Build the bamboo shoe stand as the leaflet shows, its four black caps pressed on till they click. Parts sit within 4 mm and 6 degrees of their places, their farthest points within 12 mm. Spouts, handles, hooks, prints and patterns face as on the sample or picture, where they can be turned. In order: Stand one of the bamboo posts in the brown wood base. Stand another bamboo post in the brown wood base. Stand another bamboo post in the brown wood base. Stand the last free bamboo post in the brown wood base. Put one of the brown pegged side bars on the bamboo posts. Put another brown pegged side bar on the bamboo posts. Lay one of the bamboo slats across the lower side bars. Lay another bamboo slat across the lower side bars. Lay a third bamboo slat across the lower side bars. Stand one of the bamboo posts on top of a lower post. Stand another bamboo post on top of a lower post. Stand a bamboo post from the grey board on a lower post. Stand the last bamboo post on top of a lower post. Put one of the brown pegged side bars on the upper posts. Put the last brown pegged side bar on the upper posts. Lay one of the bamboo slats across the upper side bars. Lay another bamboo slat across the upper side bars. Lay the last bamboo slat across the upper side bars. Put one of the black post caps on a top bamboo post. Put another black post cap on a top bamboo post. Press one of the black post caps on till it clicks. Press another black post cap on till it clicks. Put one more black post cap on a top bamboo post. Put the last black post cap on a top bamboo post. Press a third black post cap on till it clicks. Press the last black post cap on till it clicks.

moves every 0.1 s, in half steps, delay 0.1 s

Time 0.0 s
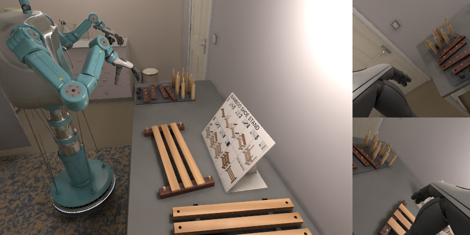C534 R438609500500600500594500535096t515488623i521606624m504606625e403593426 L377604666500600500406500465096t515512623i521394624m504394625e298594637

hold
R505504506500498500500t500506501i500494501m500494500 L510504490500502500500t500494501i500506501m500506500
R510508517500496500500t500511501i500489501m500488500 L527512473500504500500t500489501i500511501m500512500
R518516530500494500500t500511501i500488501m500488500 L547520455500508500500t500489501i500512501m500512500
R525522540500492500500t500512500i500488500m500488500 L563526440500512500500t500488500i500512500m500512500
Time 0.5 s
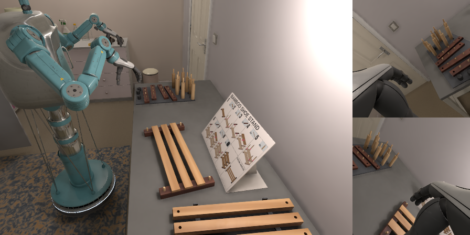C534 R439610502500600500593500537087t515496624i521597626m504598625e403593428 L381606662500600500406500467087t515504624i521403626m504402625e299595637

R531526549500490500500t500512500i500489500m500488500 L575530431500514500500t500488500i500511500m500512500
R536526553501490498500t500512500i500489500m500488500 L577532428500514500500t500488500i500511500m500512500
R535528555500488500500t500513500i500489500m500488500 L577534425498514499500t500487500i500511500m500512500
R535530557500488500500t500512500i500489500m500489500 L577532425498514499500t500489500i500511500m500511500
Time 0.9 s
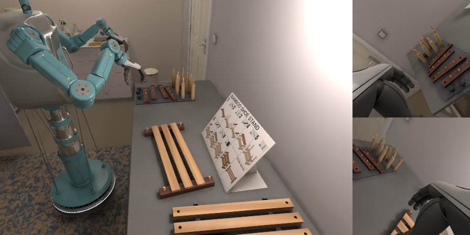C534 R446615513500600500590500543059t515509624i521583626m504584625e406596436 L397612647499600500403499477059t515491624i521417626m504416625e309598636

R535530557501488498500t500505500i500497500m500498500 L576532426501514498500t500495500i500503500m500502500
R535530557501488498500t501519497i500488498m500494499 L577532428501514498500t501481497i500512498m500506499
R536530556501488498500t500501500i500498500m500497500 L576532426498514499500t500499500i500502500m500503500
R536528556501488498500t500508499i500492499m500495499 L576532426498514499500t500494499i500507499m500504499
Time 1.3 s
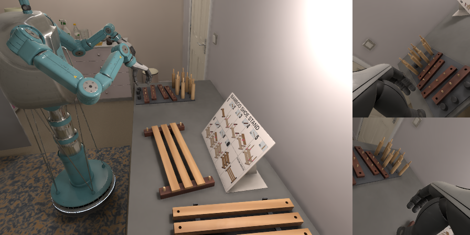C534 R453622525500600500586500551036t515524624i521572625m504576625e409597446 L414619631500600500401500487035t516476624i521428625m504424625e323602630

R535530557500488500500t499494501i500503501m500499500 L576532426500514500500t499506501i500497501m500501500
R535530557500488500500 L576532426500514500500
R535530557503488500500 L576532426501514498500
R536528556503490500500 L576532426500514497500
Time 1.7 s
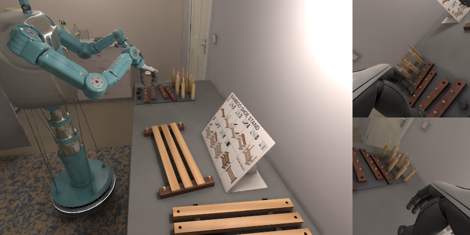C534 R461628537500600499581501559037t515521624i521573626m504574625e411597458 L430626615499600500400499497038t515479624i521427626m504426625e338604622

R535528555501490498500 L576532426498512499500t500501500
R536528556501488498500 L576532426500512500500
R533528553501488498500 L574532428501514498500
R529524546500490500500 L573530430501514498500
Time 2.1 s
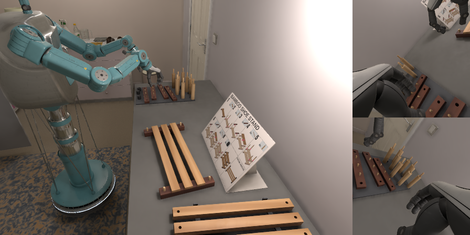C534 R469635550500600500576500565039t515520624i521574626m504574625e412595470 L446633600499600500400499507039t515480624i521426626m504426625e352603611

R523518536500494500500 L561526440498512499500
R517514527501496498500 L546520454498508499500
R510510517501496498500 L529512474
L510504490501502498500
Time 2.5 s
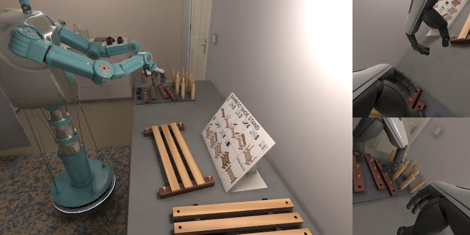C534 R473639557500600500572500569039t515520624i521574626m504574625e413590481 L458638588499600500401499515039t515480624i521426626m504426625e363598600

L501500498
R500500500
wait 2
R500498500 L500498500
Re505502496 Le501506498
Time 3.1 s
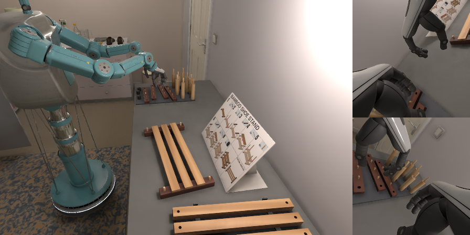C534 R474639557500600500572500569039t515520624i521574626m504574625e413590483 L459639587500600500401500516039t515480624i521426626m504426625e364597599

R500498500e507510493 Le503514502
Re509518491 L500500500e504520505
Re510522493 Le504524508
R500496500e512526494 Le506528509
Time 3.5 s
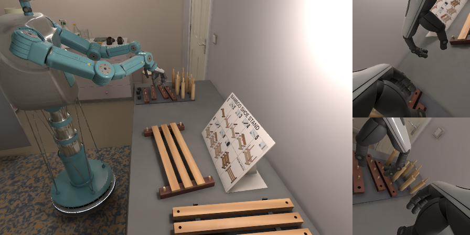C534 R473639557500600500572500569039t515520624i521574626m504574625e414592482 L459639587500600500401500516039t515480624i521426626m504426625e365600600

Re513530492 L500498500e509532509
Re515532493 Le510532510
Re515532496 Le510534510
Re515530496 Le510534510
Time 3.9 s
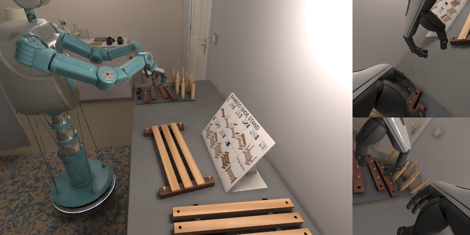C534 R473638557500600500572500569039t515520624i521574626m504574625e416598480 L459638587500600500401500516039t515480624i521426626m504426625e366606601

Re515530496 Le513532509
R500500500e516530499 Le513530509
Re516526499 L500500500e513528507
Re513524499 Le511526505
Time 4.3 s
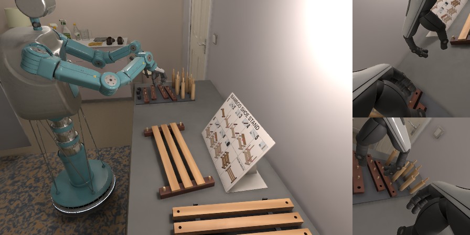C534 R474638557500600500572500569039t515520624i521574626m504574625e420605479 L459638587500600500401500515039t515480624i521426626m504426625e369613604

R500500500e510520500 L500500500e511520505
R500502500e507516500 L500502500e506516505
Re504510501 Le506510502
R500502500 L500502500
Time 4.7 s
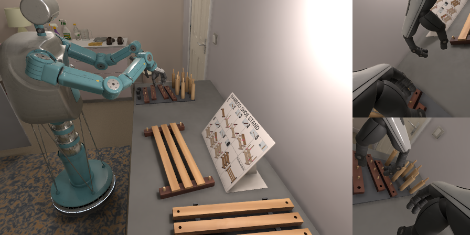C534 R474638557500600500572500569039t515520624i521574626m504574625e422609479 L459638587500600500401500516039t515480624i521426626m504426625e371618605

hold
L500502500
hold
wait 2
B502502499
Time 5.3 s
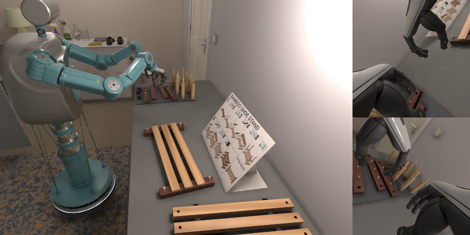C534 R474639557500600500572500569039t515520624i521574626m504574625e422610479 L459639588500600500401500515039t515480624i521426626m504426625e371619605

B508508497
B515516494
B523525490
B530532487
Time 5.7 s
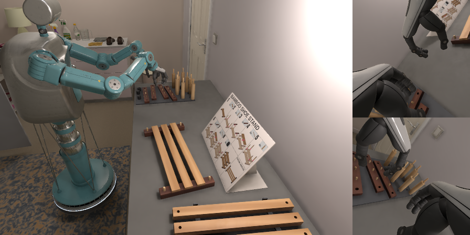C534 R476638560500600500573500569039t515520624i521574626m504574625e424610483 L462638590500600501401500516039t515480624i521426626m504426625e374619609

B535537485
B539541484
B542544482
B544546481
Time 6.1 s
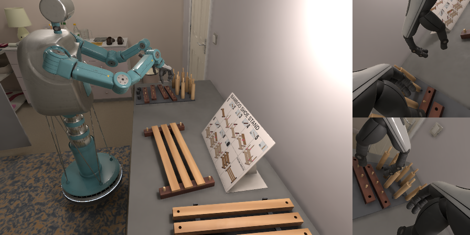C534 R486639573500600500576500565039t515520624i521574626m504574625e431610498 L474639604500600501402500521039t515480624i521426626m504426625e386619626

B545547481
B544546482
B541544483
B537540484
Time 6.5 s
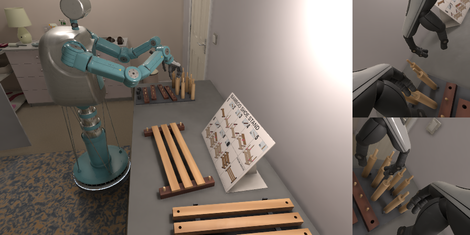C534 R501639590500600500579500561039t515520624i521574626m504574625e441610518 L490639622500600500404500526039t515480624i521426626m504426625e405619649

B533535486
B527528488
B521521491
B513514494
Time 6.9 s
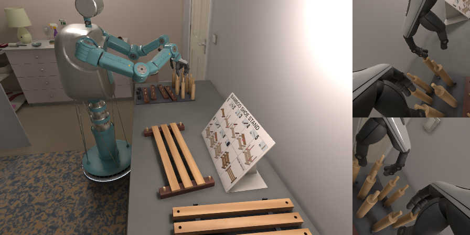C534 R513639602500600500582500557039t515520624i521574626m504574625e450610533 L504639634500600500405500531039t515480624i521426626m504426625e419619665

B506507498
hold
hold
hold
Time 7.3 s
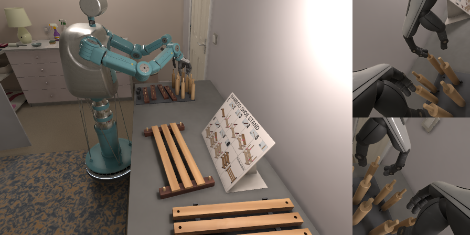C534 R516639605500600500583500556039t515520624i521574626m504574625e452610536 L507639637500600500405500532039t515480624i521426626m504426625e423619669

hold
hold
hold
hold
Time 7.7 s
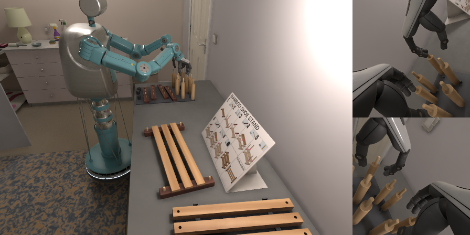C534 R516639605500600500583500556039t515520624i521574626m504574625e452610536 L507639637500600500405500532039t515480624i521426626m504426625e423619669

R499518502 L499518502e495504511
R498538503 L498538503e489508519
R496558505 L498558503e483518513
R498568503 L499568502e480524503
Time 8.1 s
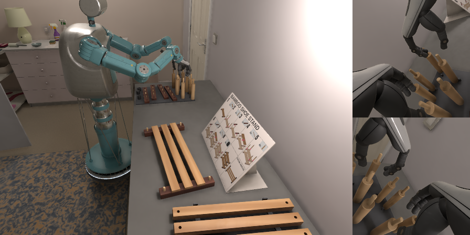C534 R516644605500600500583500556039t515520624i521574626m504574625e452612536 L506644637500600500405500532039t515480624i521426626m504426625e422620671

R497566500 L497566500
R500554500 L499554502
R500540500 L500540500
R500528500 L500528500
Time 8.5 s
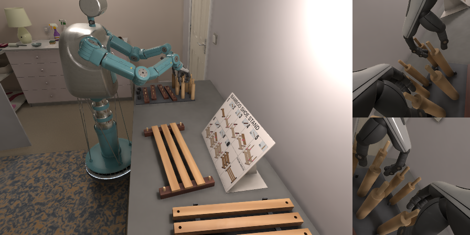C534 R515657605500600500582500557039t515520624i521574626m504574625e449617537 L506657638500600500405500532039t515480624i521426626m504426625e418624670

R498516499 L500514500
L500504500
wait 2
Rt500505500i500494500m500496500 Lt500495500i500506499m500504500
hold
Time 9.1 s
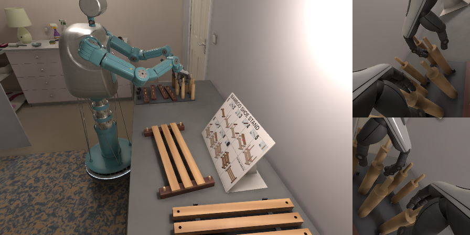C534 R515660605500600500583500556039t515520624i521574626m504574625e448618537 L506659637500600500405500532039t515480624i521426626m504426625e417625670

Rt500505500i500494499m500496500 Lt500495500i500506500m500504500
Rt500504500i500494499m500496500 Lt500496500i500504500m500504500
Rt500504500i500494500m500496500 Lt500496500i500503500m500504500
Rt500504500i500496500m500496500 Lt500496500i500505500m500504500
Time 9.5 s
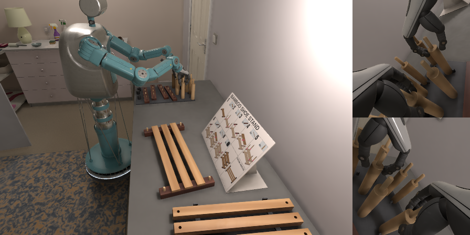C534 R515660605500600500583500556028t515525624i521567625m504569625e448618537 L506659637500600500405500532028t515475624i521433625m504431625e417625670

Rt500499500i500501500m500496500 Lt500496500m500504500
Rm500496500 Lt500501500i500499500m500504500
Rm500496500 Lm500504501
Rt501505499i500497500m500500499 Lm500504501
